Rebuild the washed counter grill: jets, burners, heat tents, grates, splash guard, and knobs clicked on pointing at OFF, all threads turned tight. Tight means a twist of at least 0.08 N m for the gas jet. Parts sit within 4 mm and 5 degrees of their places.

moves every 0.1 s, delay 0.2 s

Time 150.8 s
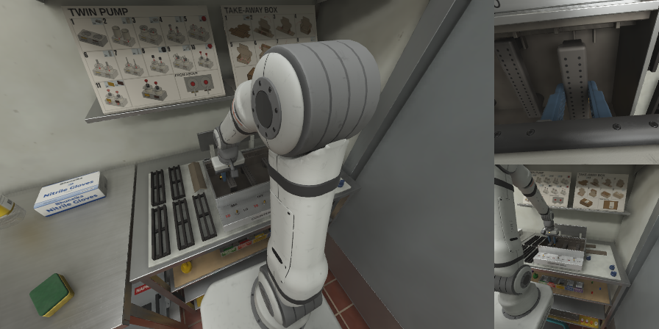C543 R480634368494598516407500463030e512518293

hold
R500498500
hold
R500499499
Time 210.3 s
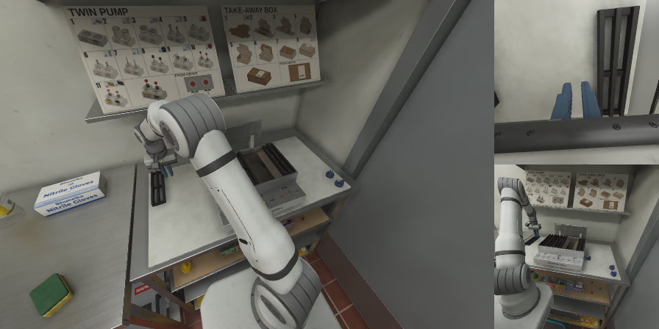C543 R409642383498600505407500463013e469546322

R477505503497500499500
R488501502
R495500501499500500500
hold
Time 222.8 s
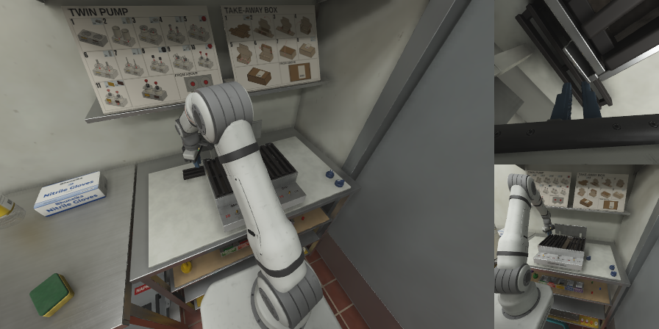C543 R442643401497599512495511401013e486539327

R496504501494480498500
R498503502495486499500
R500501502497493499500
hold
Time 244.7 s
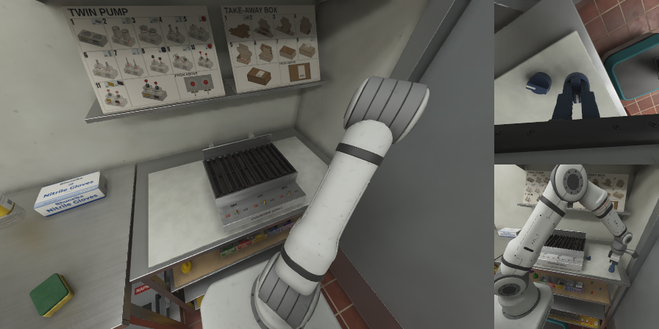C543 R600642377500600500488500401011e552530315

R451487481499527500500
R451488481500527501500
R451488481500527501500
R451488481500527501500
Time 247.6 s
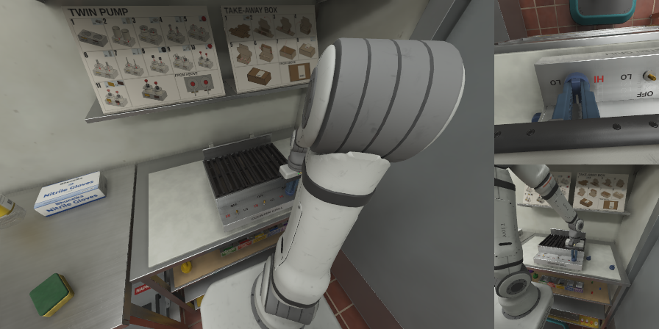C543 R543636355500600500407499463011e526516289

R500510501
hold
R500506501
R500501501
R500499501
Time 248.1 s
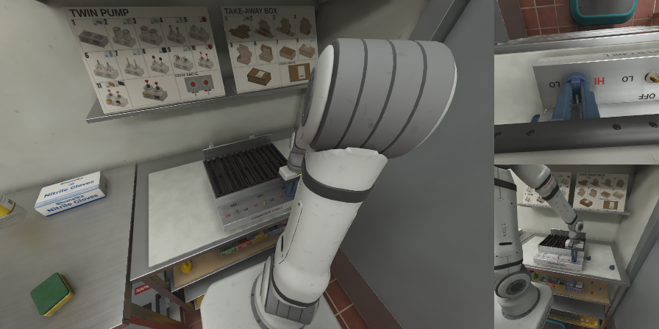C543 R543637356500600500407500463011e526516290

R500497501
R500496501
hold
hold
R500496501500500500510
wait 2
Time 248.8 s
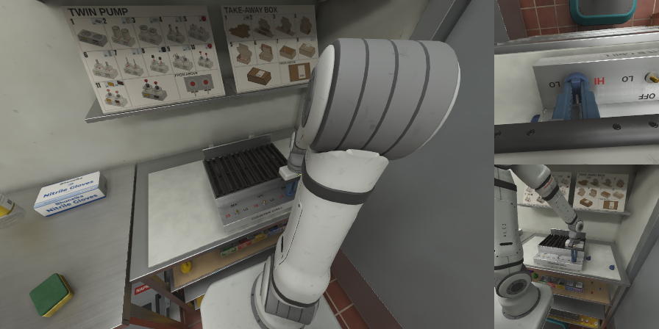C543 R543637355500600500407500463011e526516289

hold
R500495500
R501486500
R505480502500502500500
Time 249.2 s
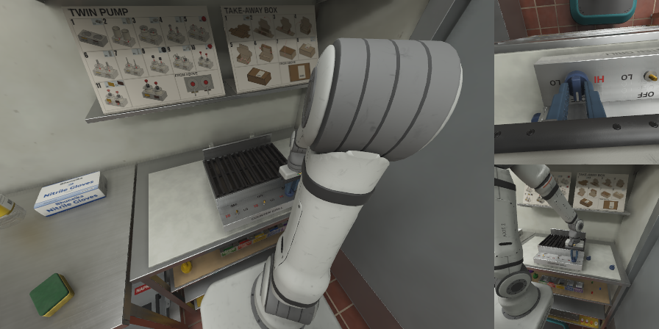C543 R543636355500600500407500463021e525516288

R512482506500505500500
R522488513500509500503
R532494520500512500500
R541500525500515500500
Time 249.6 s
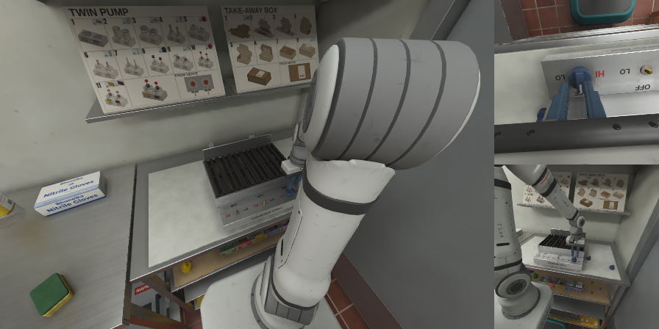C543 R546629357500600500406500467021e526516286

R546506529500517500500
R548510531500518500500
R549512532500519499500
R548513532500519499500
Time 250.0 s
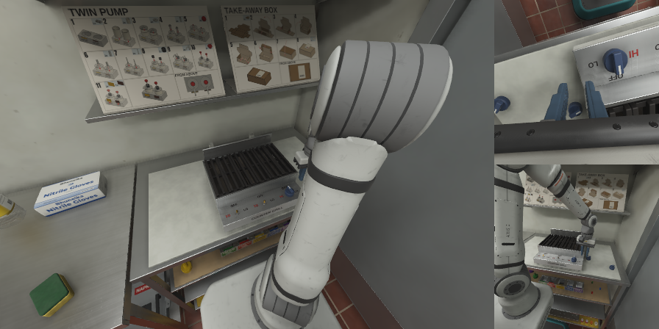C543 R562629367499600500401499488024e533519299

R548514532500520499500
R547515532500520500500
R546515532501519500500
R542514530501517499500
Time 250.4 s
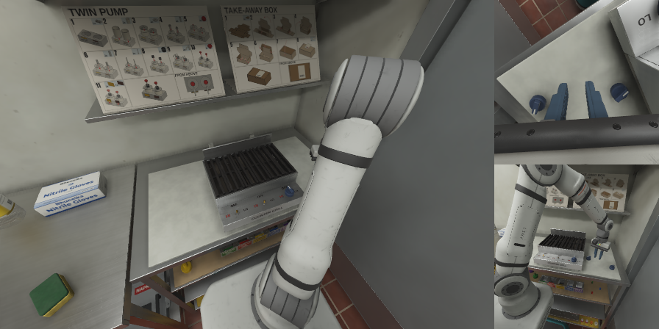C543 R582634379499600499401499515024e545527314

R537512526500515499500
R530510521500512499500
R523508516501509500500
R514504510501506500500
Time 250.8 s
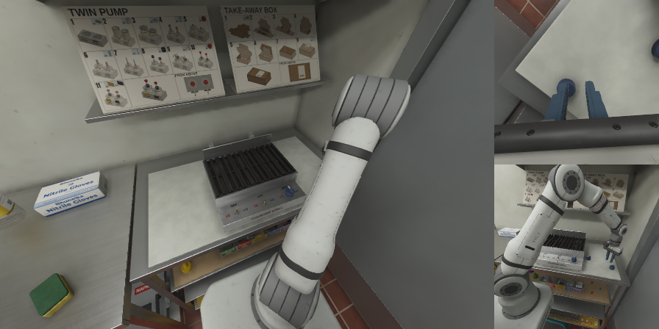C543 R598640390499600499407499537024e555536325

hold
R501500501
hold
hold
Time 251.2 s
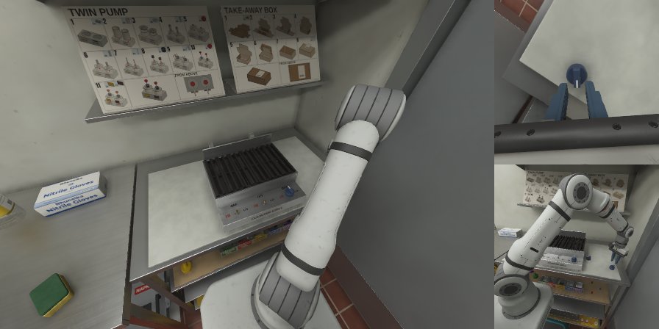C543 R603641394499600500410499544024e558539327

R500507500500503499500
R500514500500506500500
R499520499500506500500
R500521499
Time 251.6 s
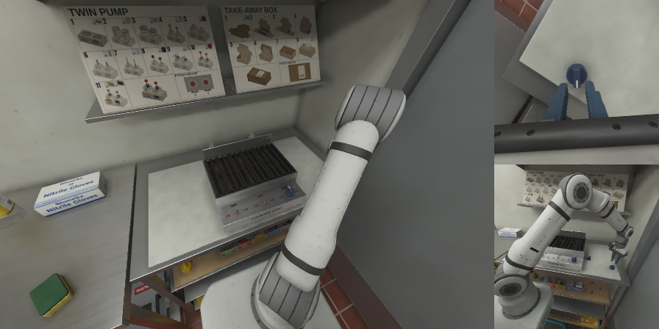C543 R603643394500600500411500546024e558539328

R500519499
R500516500
R500510500
hold
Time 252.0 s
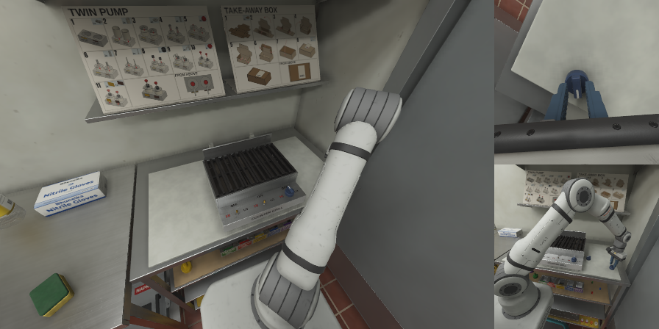C543 R603651394500600500413500549024e560542330

hold
R500500500500500500476
hold
hold
hold
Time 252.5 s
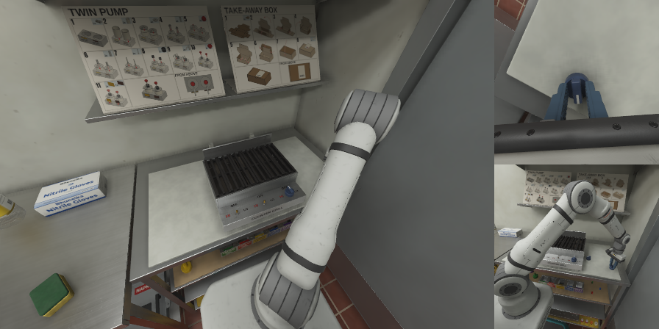C543 R603652394500600500413500549024e560542330

hold
hold
R500499500
R498492499
R496483497500499500500
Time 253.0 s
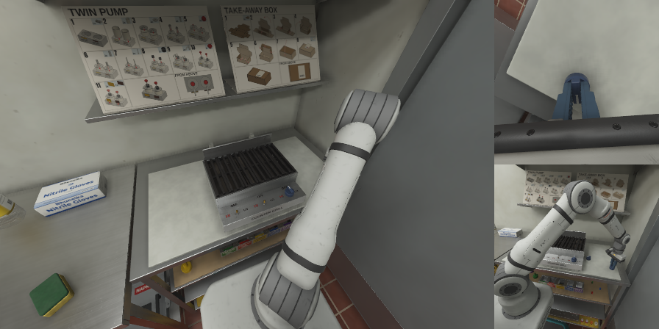C543 R603652394500600500413500549011e560542330

R488476491500496500500
R478474485499493500500
R467474478499490500500
R460475472499488500500
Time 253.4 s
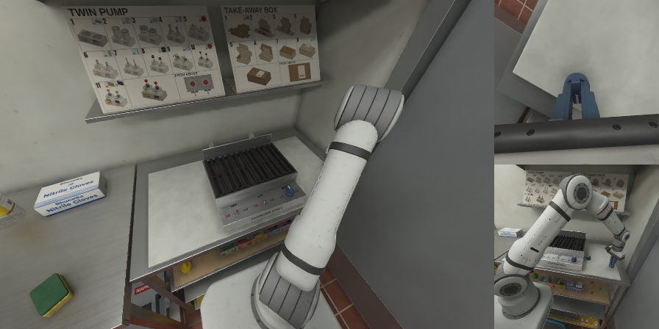C543 R599645391500600500411500545011e555537325

R456477468500486500500
R454479467500485501500
R452481468499485501500
R452482468499485501500
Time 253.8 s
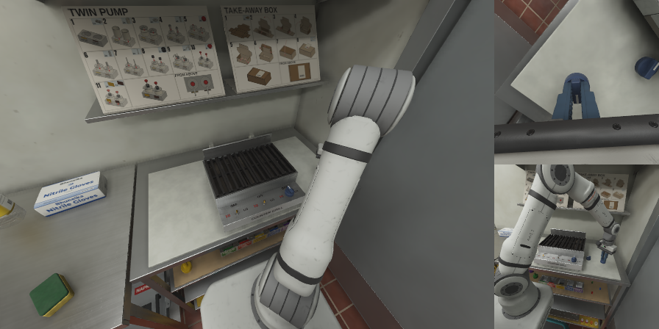C543 R582635379500600500404500528011e543525312

R451483468499485500500
R451485468500485500500
R449487470500485501500
R448489471500485501500
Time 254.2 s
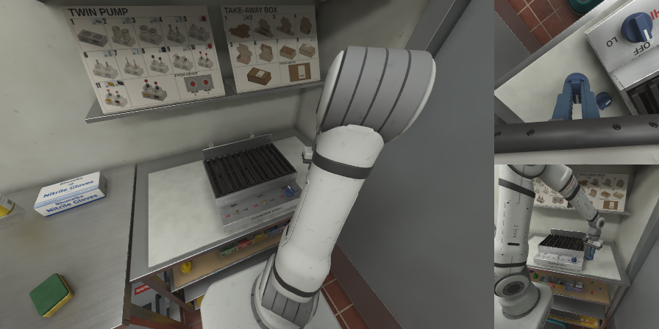C543 R562629367501600500400501507011e531518297

R447492473499485501500
R446497474500484501500
R447502475500485501500
R448505476500485501500
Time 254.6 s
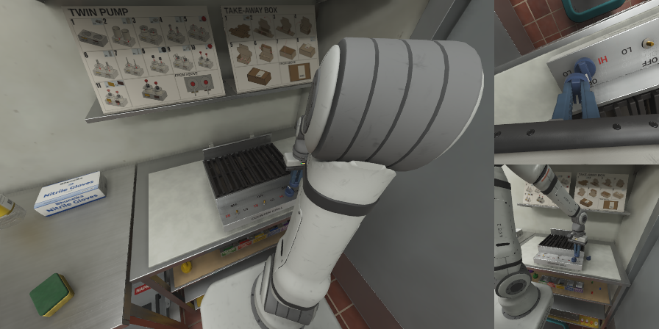C543 R541626356500600500401500486011e524515281

R454506479500487501500
R461506483500489501500
R470505487500492501500
R478503491499494500500
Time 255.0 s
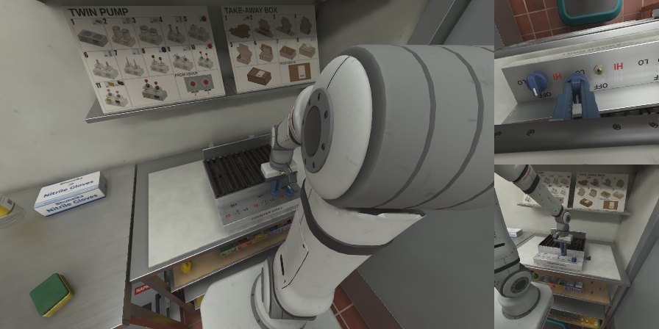C543 R523628347500600500405500469011e522515272

R488502495
hold
hold
hold
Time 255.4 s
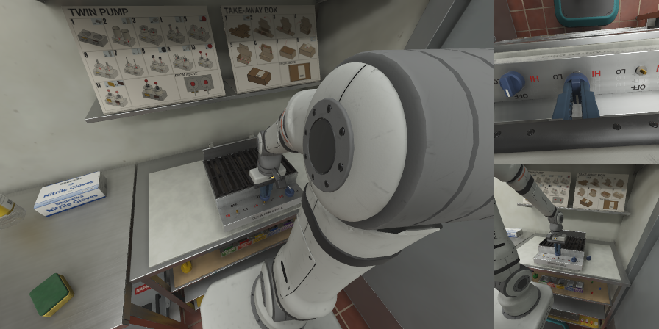C543 R517629345500600499407500463011e522515271

R501505500
R501510500
R501512500
R500510501
R500508500501500500500
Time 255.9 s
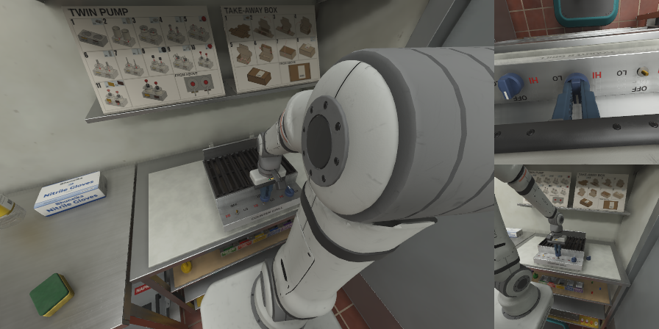C543 R517632345500600499407500464011e522515274

R500507500
R500505500
hold
hold
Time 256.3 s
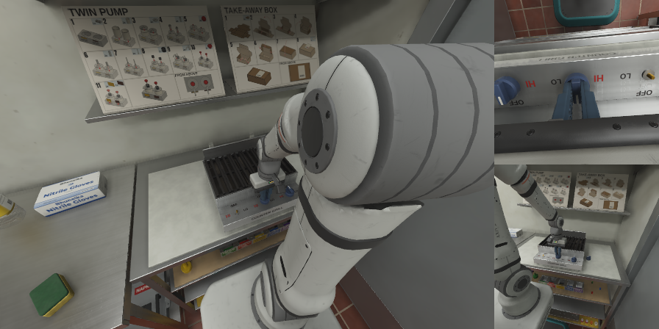C543 R517635345500600500407500464011e522515276

hold
R500504501
R500509500
R500511501
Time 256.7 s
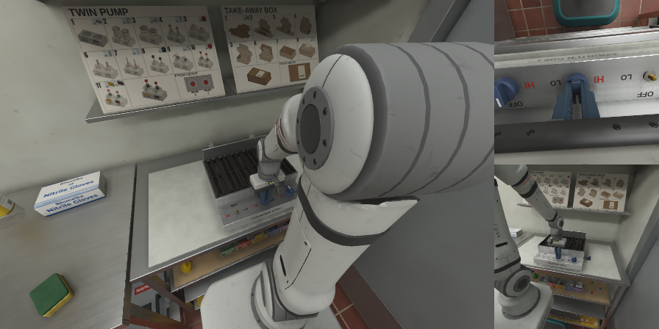C543 R517636345500600500407500464011e522515277

R500510501
R500511501
hold
R500507501
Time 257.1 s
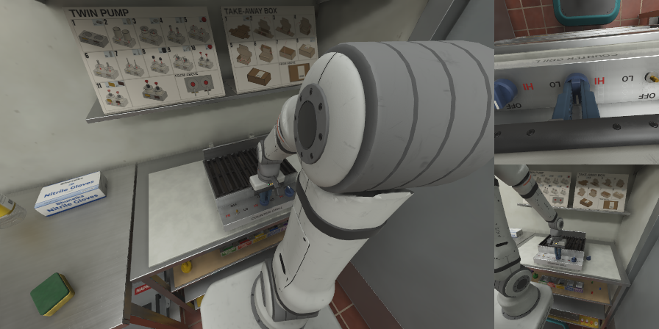C543 R517637345500600500407500464011e521515278

R500502500
R500500501
R500498501
hold
R501498501
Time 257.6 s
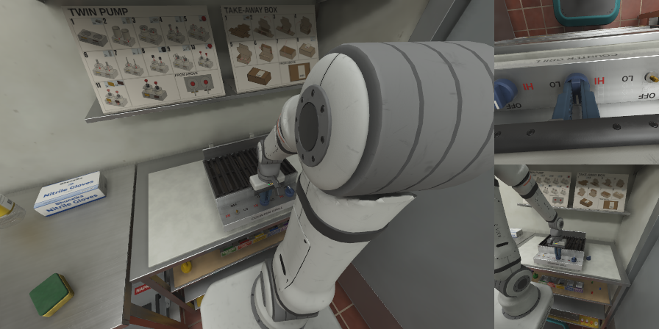C543 R517636345500600500407500464011e522515277

hold
hold
R500498501
hold
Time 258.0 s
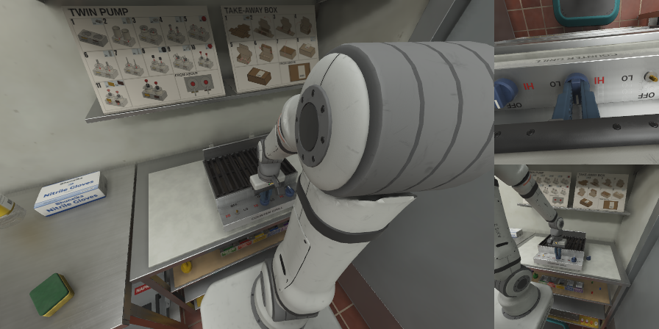C543 R517636345500600500407500464011e522515277

hold
hold
R500490500
R500484500
R500486500
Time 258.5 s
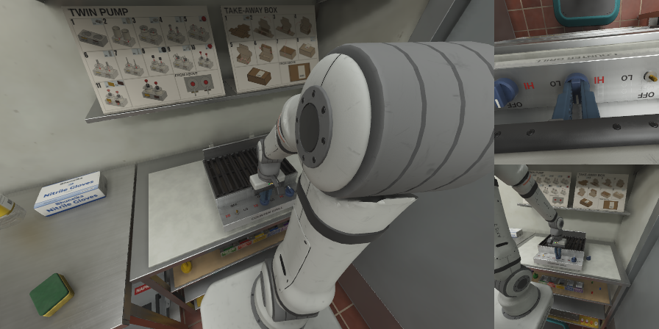C543 R517636345500600500407500464011e522515276

R500494500
hold
hold
hold
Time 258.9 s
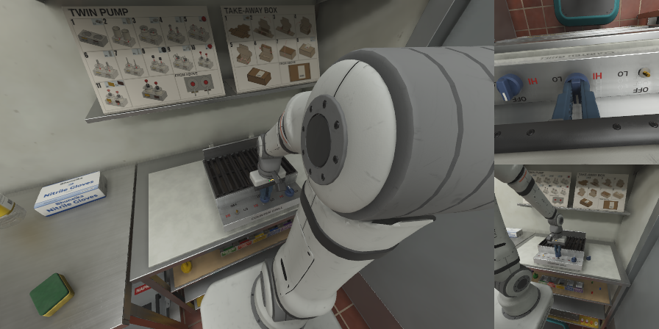C543 R517631345500600500407500464011e522515272

R500501500
R500502500
R500505500
R500508500
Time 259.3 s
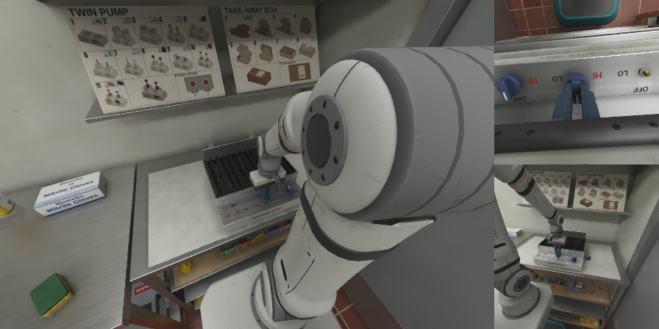C543 R517631345500600500407500464011e522515273

R500509500
R500507500
R501504500
hold
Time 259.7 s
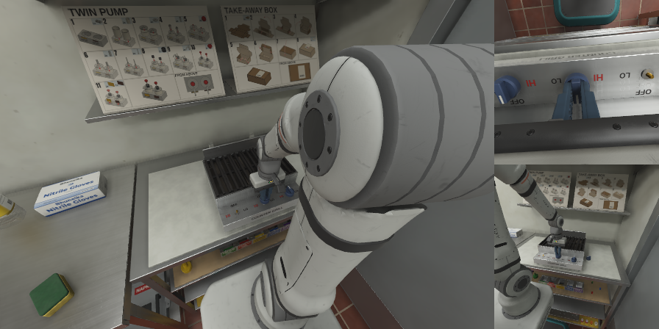C543 R517634345500600500407500464011e522515275

hold
R500500501500500500500
hold
R500503501
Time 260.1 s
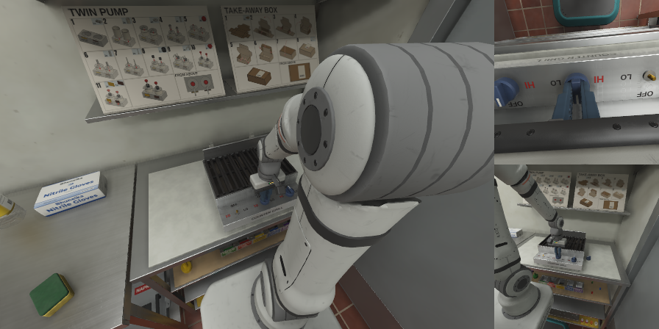C543 R517635345500600500407500464011e522515276

R500508500
R500513500
R500513501
R501514501
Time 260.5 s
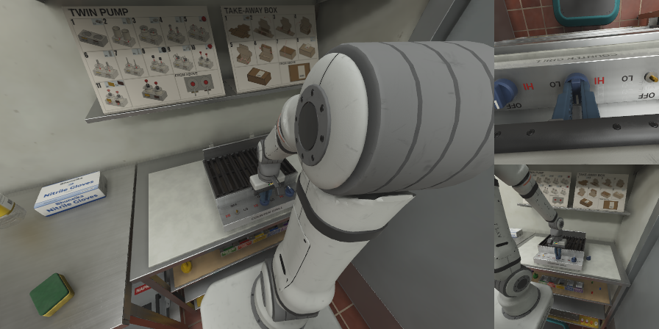C543 R517637345500600500407500464011e522515278

hold
R501510501
R500504501
R500500501
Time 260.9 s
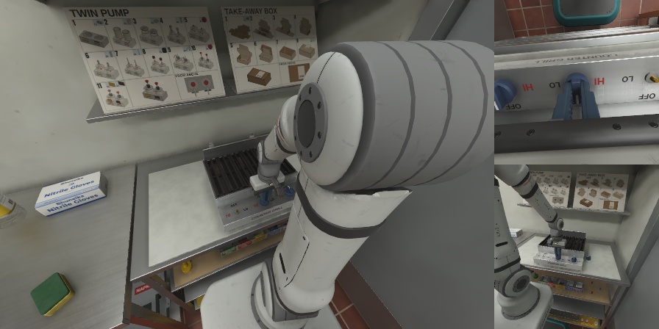C543 R517637345500600500407500464011e522515278

R501497501
hold
R501496501
hold
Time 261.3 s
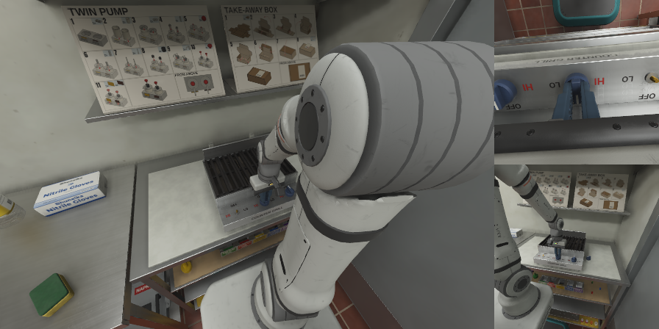C543 R517637345500600500407500464011e522515277

hold
R501496501500500500510
hold
hold
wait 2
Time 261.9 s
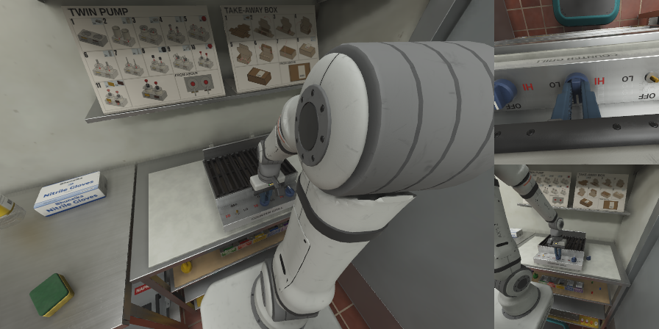C543 R517636345500600500407500464021e522515276

hold
R500495500
R500486500
R504478503500499501500
R511476509501497502500
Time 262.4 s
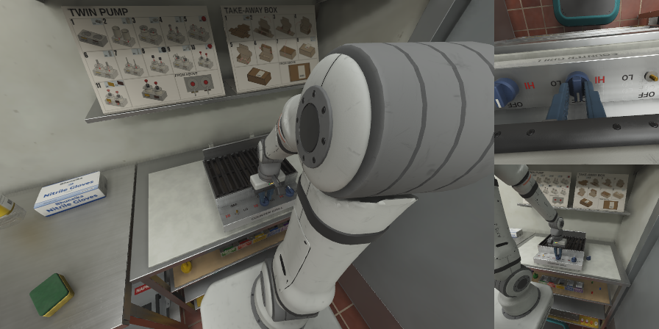C543 R517635345500600500407500464021e522515274

R521477517502495504529
R530480525503492505500
R537483531504491507500
R541487535505489508500
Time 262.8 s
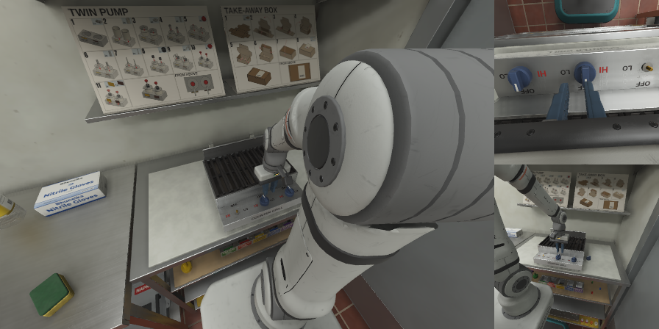C543 R523625349496600502409497459021e522515273

R544490537507489508500
R545494538507488507500
R544498539508488507500
R542503540508487508500
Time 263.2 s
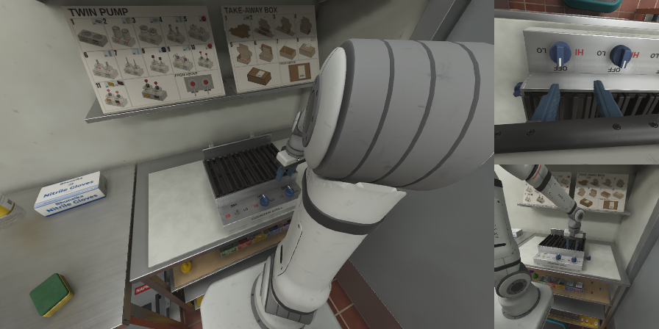C543 R539620363484598508417491446050e526516284

R537509539509488508500
R531516536509488507500
R521524532510489506500
R511533529511489505500
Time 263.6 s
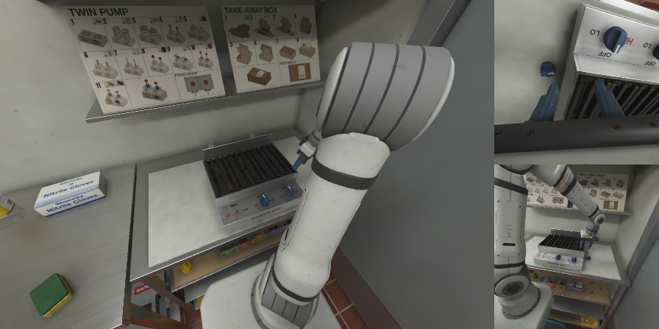C543 R555622378471595515428489431050e536520301

R503537524511490504500
R496537519510491504500
R493532514508493503500
R493525509506495502500
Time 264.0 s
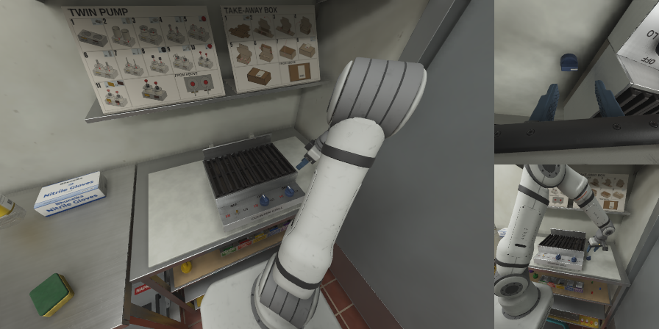C543 R560633388463590522438494421050e544525311

R495515505504497501500
R497506502
hold
hold
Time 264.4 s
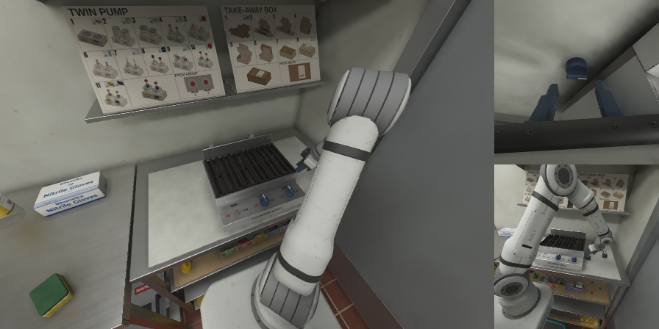C543 R558644393458587527445500416050e548530318

hold
R499508500500501500500
R497516500500502500500
R496521501
R496520502500501500500
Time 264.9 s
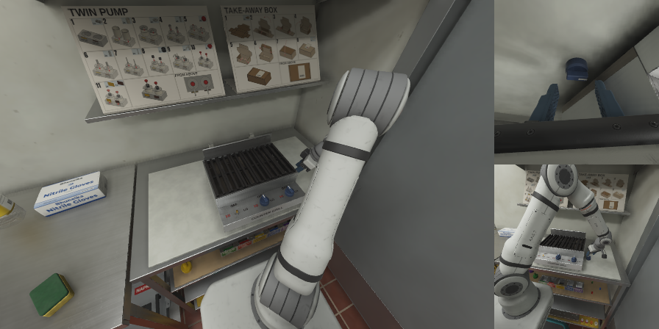C543 R557645393459587528444500417050e548531320

R497518502
R497515502500500500460
R499508501500500500460
R499503500500500500460
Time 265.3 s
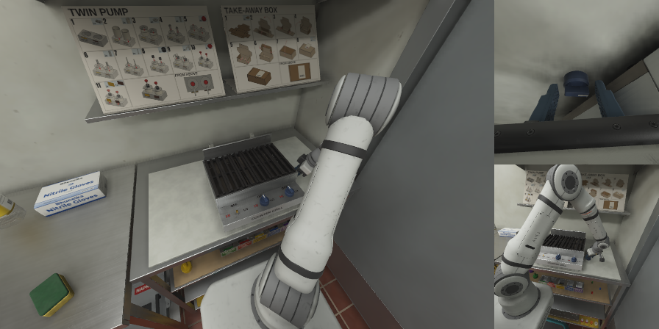C543 R556653394459587528443500418050e550534324

R500500500500500500460
R500500500500500500490
R500500500500500500490
R500498500500500500490
